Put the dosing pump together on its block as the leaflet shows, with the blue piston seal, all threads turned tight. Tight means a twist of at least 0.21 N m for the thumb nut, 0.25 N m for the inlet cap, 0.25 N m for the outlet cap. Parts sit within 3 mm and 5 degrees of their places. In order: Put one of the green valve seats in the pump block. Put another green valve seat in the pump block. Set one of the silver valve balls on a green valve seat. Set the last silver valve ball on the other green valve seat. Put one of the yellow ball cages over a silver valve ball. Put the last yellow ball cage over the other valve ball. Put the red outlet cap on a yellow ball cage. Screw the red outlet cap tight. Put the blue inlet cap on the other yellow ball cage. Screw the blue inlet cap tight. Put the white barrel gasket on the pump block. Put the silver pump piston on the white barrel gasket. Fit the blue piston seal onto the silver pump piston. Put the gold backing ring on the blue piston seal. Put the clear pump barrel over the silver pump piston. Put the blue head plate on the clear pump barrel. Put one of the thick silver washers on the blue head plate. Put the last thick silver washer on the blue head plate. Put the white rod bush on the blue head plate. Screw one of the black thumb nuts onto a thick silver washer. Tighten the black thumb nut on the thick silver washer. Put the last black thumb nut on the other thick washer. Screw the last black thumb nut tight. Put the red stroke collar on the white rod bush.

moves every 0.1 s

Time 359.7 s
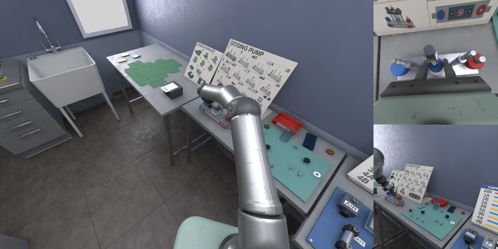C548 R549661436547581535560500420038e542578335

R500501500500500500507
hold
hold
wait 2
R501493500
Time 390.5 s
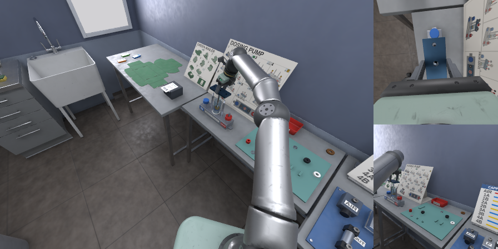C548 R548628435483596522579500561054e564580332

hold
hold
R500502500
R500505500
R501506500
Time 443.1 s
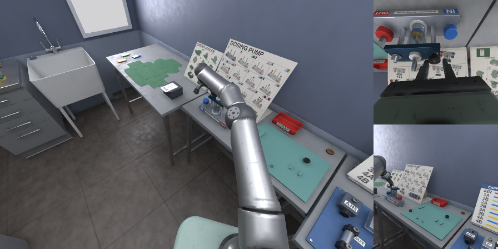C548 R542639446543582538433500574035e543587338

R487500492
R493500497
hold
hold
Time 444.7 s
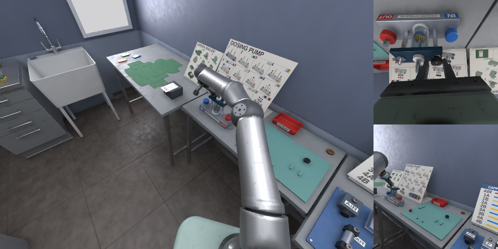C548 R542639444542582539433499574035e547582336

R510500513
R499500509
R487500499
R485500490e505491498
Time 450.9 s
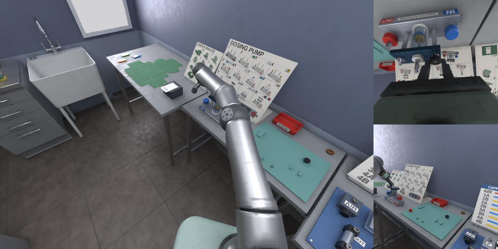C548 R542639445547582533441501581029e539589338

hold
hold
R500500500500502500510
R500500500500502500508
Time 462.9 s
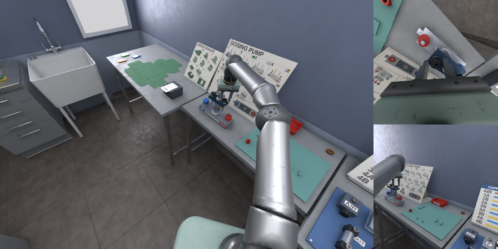C548 R555639426501600505401500512036e567584333

R500500500495485500500
R501501500497491500500
hold
R500500499
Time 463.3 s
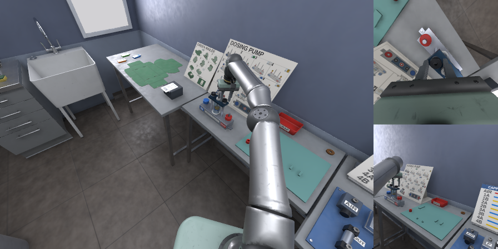C548 R555639426500600500400500497036e562588336

hold
hold
hold
R500500500500508500488
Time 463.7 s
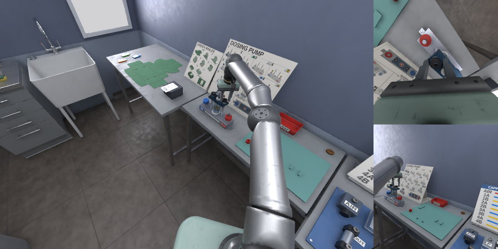C548 R555639425500600500400500499036e562588335

R500500500500518500500
R500500500500533500500
R500501500500546500500
R500501500500552500500e498503502
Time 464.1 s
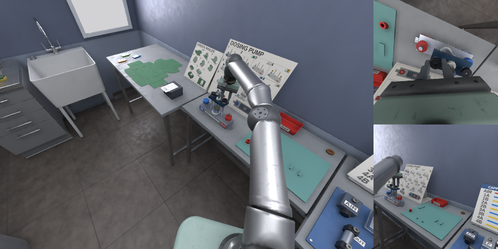C548 R555639426500600500410500544029e562587335

R500501500499553500500
R501501500500553500500
R501501500500553500500
R501501500500553500500
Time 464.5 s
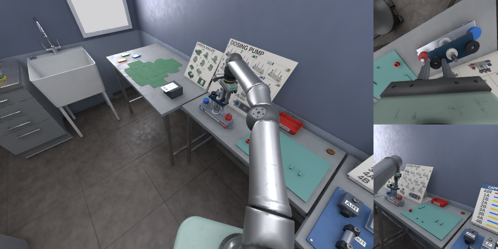C548 R555638426500600500471500596029e561587335

R501501500500553500500
R501501500499553500500
R501501500499553500500e499500500
R501501499500553500500
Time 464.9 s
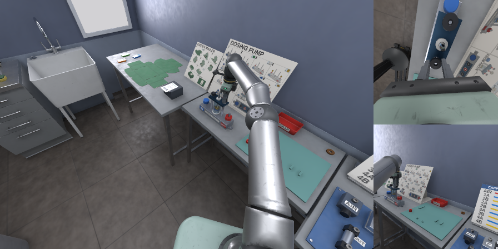C548 R555639426500600500550500587029e560586336

R501501499500553500500
R501501499499553500500
R501501499499553500500e497503501
R500501499499553500500
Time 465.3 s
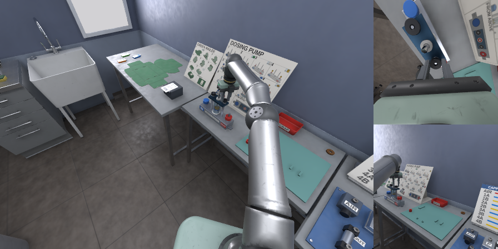C548 R555639426500600500599500513029e560585335

R500501499499553500500
R500501499500553500500
R500501499500553500500
R500501499499553500500
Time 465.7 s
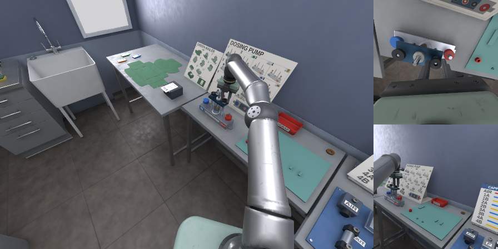C548 R555639426500600500577500437029e559584335

R500501499499553500500
R500501499500554500500e502499499
R500501499500553500500
R500501499500553500500
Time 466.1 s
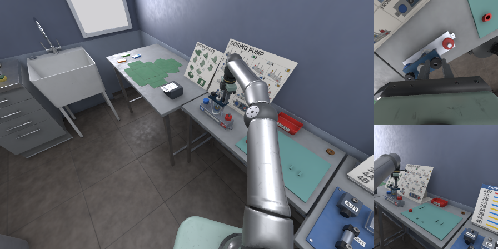C548 R555639426500600500506500400029e558584335

R499501500500553500500
R499501500500553500500
R499501500500553500500
R500501500500553500500
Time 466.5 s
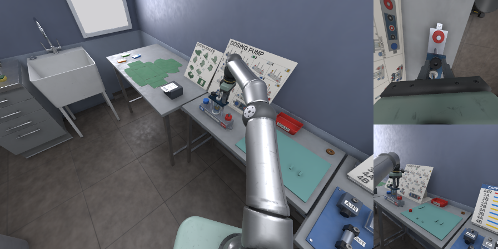C548 R555639426500600500431500427029e556583335

R500501500500549500500
R500501500500530500500
R500501500500510500500
hold
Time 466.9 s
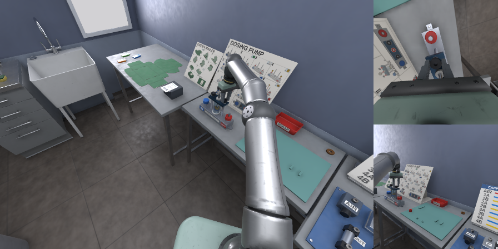C548 R555639426500600500410500457029e556583335

R500501500500500500500
R500501500500496500510
R500500500500477500507e504502500
R500500500500456500500
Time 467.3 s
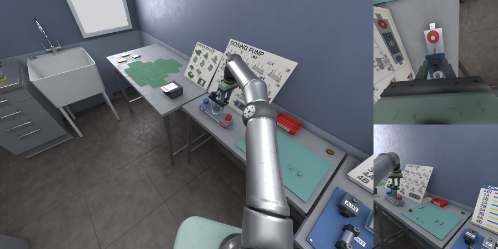C548 R555639425500600500423500436036e556583335

R500499500500447500500
R500499501500446500500
R500500501500446500500
R500500500500446500500
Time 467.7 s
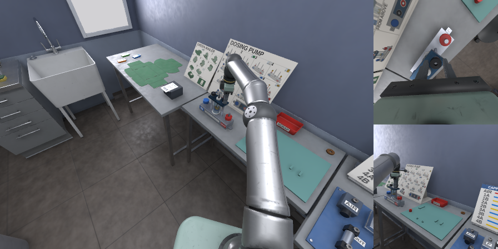C548 R555639426500600500485500401036e557584335

R500499500500446500500
R500500500500446500500
R500501500500446500500e505503500
R500500500500446500500
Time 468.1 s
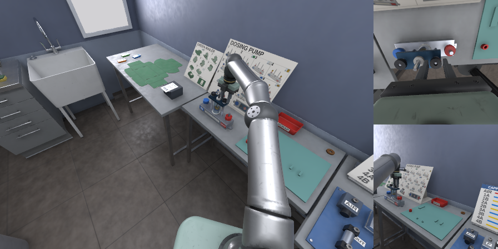C548 R555639426500600500571500429036e558584335

R500500500500446500500
R500500500500446500500
R500500499500446500500
R500500500500446500500
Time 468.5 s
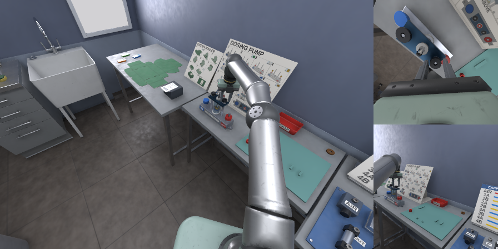C548 R555639426500600500600500505036e560584335

R500500500500446500500
R500500500500445499500e503505502
R500500500500446499500
R500500500500446500500
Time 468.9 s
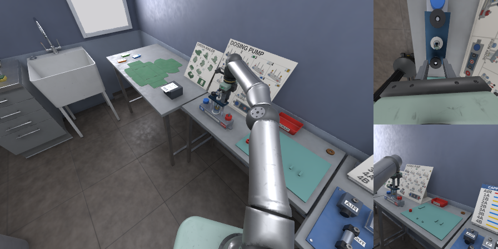C548 R555639426500600500563500578036e560586335

R500500500500446500500
R500500500500446500500
R500500500500446500500
R500500500500446500500
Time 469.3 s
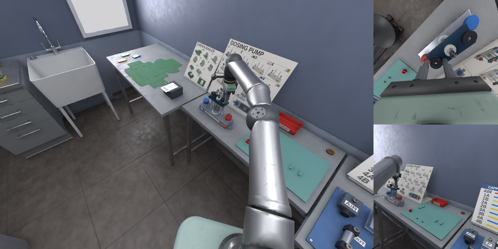C548 R555639426500600500495500600036e561587336

R500500500500446500500
R500500500500446500500
R500500500500446500500
R500500500500449500500e503504500
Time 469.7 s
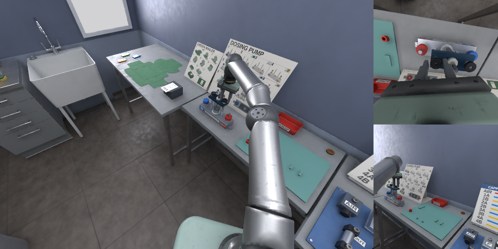C548 R555639426500600500417500556036e561587336

R500500500500469500500
R501501500500490500500
R500500501
hold
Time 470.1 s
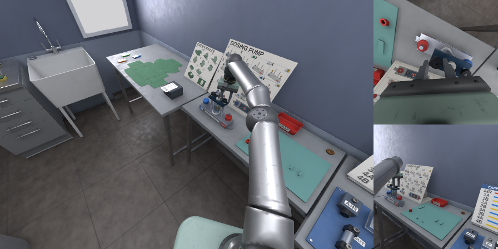C548 R555639426500600500408500539036e561589336

R499500500
hold
hold
R500500500500523500488
